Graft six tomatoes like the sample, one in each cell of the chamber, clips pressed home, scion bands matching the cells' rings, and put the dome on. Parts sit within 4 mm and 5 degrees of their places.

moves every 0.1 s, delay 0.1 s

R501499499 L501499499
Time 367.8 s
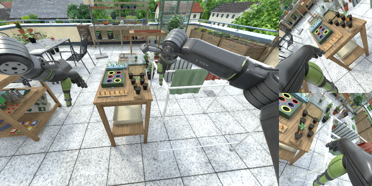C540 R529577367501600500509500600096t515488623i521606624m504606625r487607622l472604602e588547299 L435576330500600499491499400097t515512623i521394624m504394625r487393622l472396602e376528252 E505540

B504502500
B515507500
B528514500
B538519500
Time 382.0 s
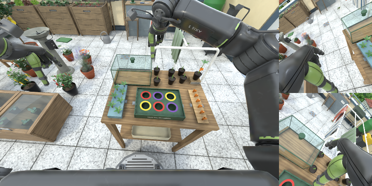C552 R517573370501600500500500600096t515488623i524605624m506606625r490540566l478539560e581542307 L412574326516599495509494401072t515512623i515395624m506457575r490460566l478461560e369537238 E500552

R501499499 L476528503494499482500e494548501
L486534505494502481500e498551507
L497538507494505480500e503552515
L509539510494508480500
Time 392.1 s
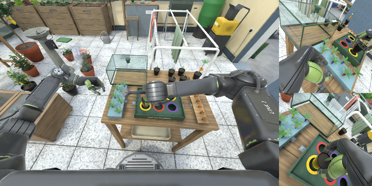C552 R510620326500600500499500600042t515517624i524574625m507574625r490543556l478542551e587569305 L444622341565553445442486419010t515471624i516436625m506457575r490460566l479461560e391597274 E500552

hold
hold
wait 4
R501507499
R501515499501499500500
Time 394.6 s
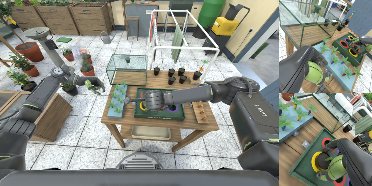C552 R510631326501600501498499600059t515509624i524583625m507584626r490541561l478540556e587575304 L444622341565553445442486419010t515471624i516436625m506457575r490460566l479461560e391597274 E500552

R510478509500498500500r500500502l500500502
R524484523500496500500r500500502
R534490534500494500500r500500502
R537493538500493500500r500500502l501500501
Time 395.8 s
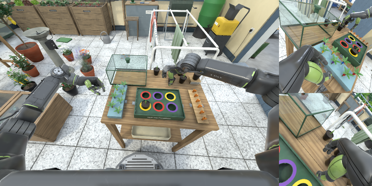C552 R547619367500600500472500596059t515510624i524584625m507584626r490540566l479539559e610562291 L444622341564553445442486419010t515471624i516436625m506457575r490460566l479461560e391597274 E500552

R530495531501494499500
R523496523501495500500
R514497513501497500500
R506498505
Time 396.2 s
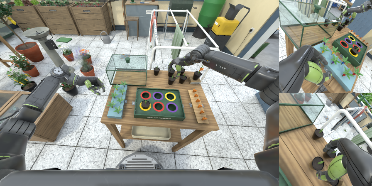C552 R559618379501600500465500594059t515510624i524584625m507584626r490540566l479539559e608562292 L444622341564553445442486419010t515471624i516436625m506457575r490460566l479461560e391597274 E500552

hold
hold
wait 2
R500500498
R499500498
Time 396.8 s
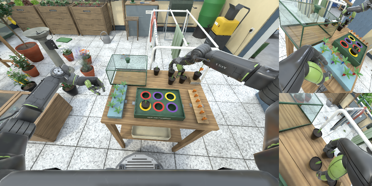C552 R560618380501600500465500593059t515510624i524584625m507584626r490540566l479539559e608562292 L444622341564553445442486419010t515471624i516436625m506457575r490460566l479461560e391597274 E500552

hold
hold
hold
R500507498t500498500i500503500m500502500
R501516498500499500500
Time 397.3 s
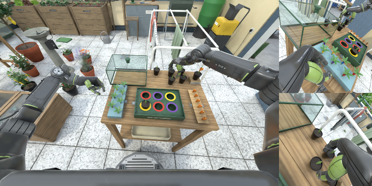C552 R560618379501600500465500593059t515510624i524584625m507584626r490540566l479539559e608562292 L444622341564553445442486419010t515471624i516436625m506457575r490460566l479461560e391597274 E500552

R501522498t500498500
R501522499
R500521499
R500516499
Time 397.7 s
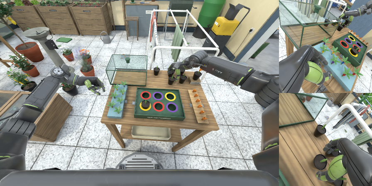C552 R560627379501600500464500593063t515508624i524586625m507586625r490540566l479539559e607566292 L444622341564553445442486419010t515471624i516436625m506457575r490460566l479461560e391597274 E500552

R500509499
hold
hold
hold
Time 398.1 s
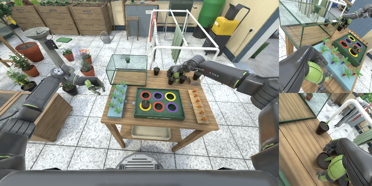C552 R560631379501600500464500593063t515508624i524586625m507586625r490540566l479539559e607568293 L444622341564553445442486419010t515471624i516436625m506457575r490460566l479461560e391597274 E500552

hold
hold
R501498499
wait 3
Rt500505500i500495500m500495500
hold
Ri500495500m500495500
Rt500504500i500495500m500495500
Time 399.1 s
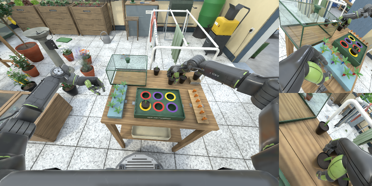C552 R560631379501600500464500593057t515511624i524583625m507583626r490540566l479539559e607568292 L444622341564553445442486419010t515471624i516436625m506457575r490460566l479461560e391597274 E500552

Rt500504500i500495500m500495500
Rt500504500i500495500m500495500
Rt500504500i500495500m500494500
Rt500504500i500495500m500495500
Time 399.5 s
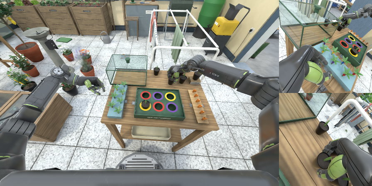C552 R560631379501600500464500593047t515515624i524577625m507577626r490540566l479539559e607568292 L444622341564553445442486419010t515471624i516436625m506457575r490460566l479461560e391597274 E500552

Rt500499500i500498500m500498500
Rt500504499m500499499
Rt501509499i499498500m500497499r500500498l500500498
Rt501514498i499496499m500495498r500500497
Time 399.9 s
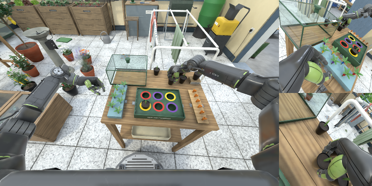C552 R560631379501600500464500593044t515515624i524575626m507575625r490540566l479539559e607568292 L444622341564553445442486419010t515471624i516436625m506457575r490460566l479461560e391597274 E500552

R500493498t501512498i499495499l501500497
R499483497t500512498i499493498m499493498r500500497
R496474491i499493499r500500497l501501498
R489471480l500500498
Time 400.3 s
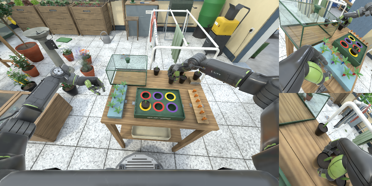C552 R559627378501600500464500593042t515517624i524575625m506574625r490540562l479540556e607567292 L444622341564553445442486419010t515471624i516436625m506457575r490460566l479461560e391597274 E500552

R483475468r500500497l500500498
R479484460
R477491456i500494499r500501497l500501498
R476494455
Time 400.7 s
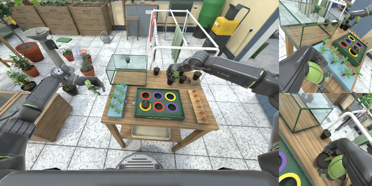C552 R552619365501600501464500593042t515517624i523575625m506574625r490540559l479540554e613562288 L444622341564553445442486419010t515471624i516436625m506457575r490460566l479461560e391597274 E500552

R476494455
R475494455r500501498l500501498
R475493455499500500500
R476493455e500497501
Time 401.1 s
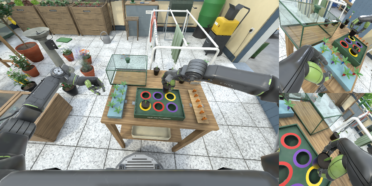C552 R541616346501600501464500593042t515517624i524575625m506574625r490541557l478541552e616562284 L444622341564553445442486419010t515471624i516436625m506457575r490460566l479461560e391597274 E500552

R477495456r499501499e497497504
R477498457
R482505466
R490513480
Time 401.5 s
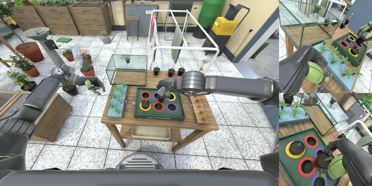C552 R531615328501600501464500593042t515517624i524575625m506574625r490542556l478542551e615562286 L444622341564553445442486419010t515471624i516436625m506457575r490460566l479461560e391597274 E500552

R497513492
hold
R500501499
hold
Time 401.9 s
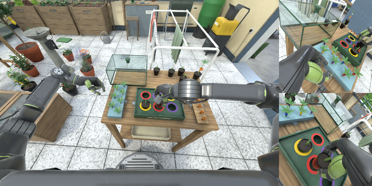C552 R529619325501600500464500593042t515517624i524575625m506574625r490542556l478542551e613565287 L444622341564553445442486419010t515471624i516436625m506457575r490460566l479461560e391597274 E500552

hold
hold
R502506500
R502515500500501501500
R502520500
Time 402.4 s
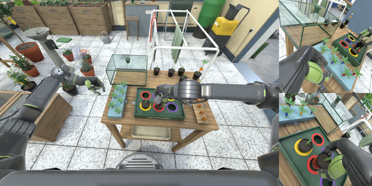C552 R529620325501600500464500593042t515517624i524575625m506574625r490542556l478542551e613565287 L444622341564553445442486419010t515471624i516436625m506457575r490460566l479461560e391597274 E500552

R501520499501500500500
R501516499
R501511499
R500505499
